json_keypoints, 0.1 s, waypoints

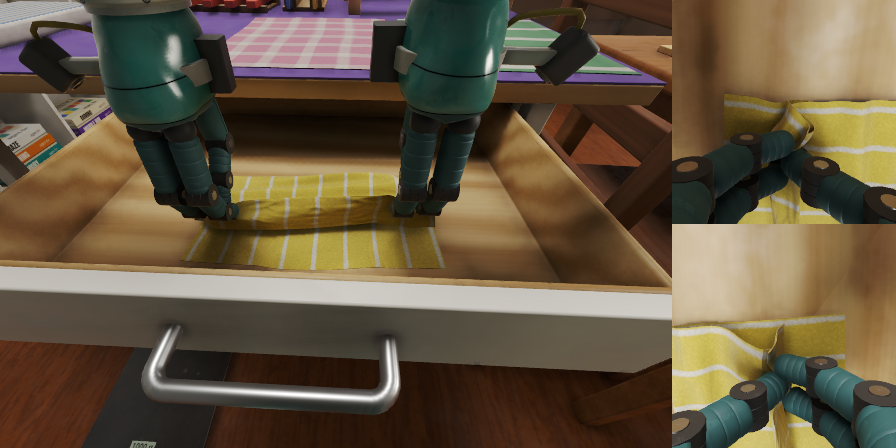R 373 -55 723, -1 -1 -100, -100 -1 1, 0, tips 0 -6 145, 12 2 146, -12 6 147. L 366 125 716, -1 0 -100, 100 1 -1, 0, tips 0 7 145, 12 -2 145, -12 -4 147. Base. Head 3 46. Camera 174 4 889, 70 4 -72, 5 -100 0
{"right": {"points": [373.6, -54.2, 843.2, 382.8, -55.0, 723.1, 362.8, -55.1, 723.2], "thumb": [0.0, -6.2, 144.9], "index": [11.5, 2.4, 145.8], "middle": [-11.5, 6.0, 147.1]}, "left": {"points": [367.1, 124.9, 836.3, 376.4, 125.6, 716.2, 356.4, 125.3, 716.3], "thumb": [0.0, 6.9, 144.9], "index": [11.5, -2.3, 145.3], "middle": [-11.5, -4.3, 146.7]}, "base": [0.0, 0.0, 0.000], "head": [0.050, 0.798]}

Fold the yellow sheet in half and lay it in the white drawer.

{"right": {"points": [368.5, -54.5, 843.1, 390.7, -55.2, 722.9, 344.8, -55.5, 723.2], "thumb": [0.0, -23.0, 145.4], "index": [11.5, 21.8, 146.6], "middle": [-11.5, 21.5, 146.4]}, "left": {"points": [363.0, 124.9, 836.3, 385.5, 125.4, 716.2, 339.6, 125.3, 716.3], "thumb": [0.0, 22.7, 145.4], "index": [11.5, -22.2, 146.8], "middle": [-11.5, -21.4, 146.3]}, "base": [0.3, -0.4, 0.000], "head": [0.050, 0.783]}
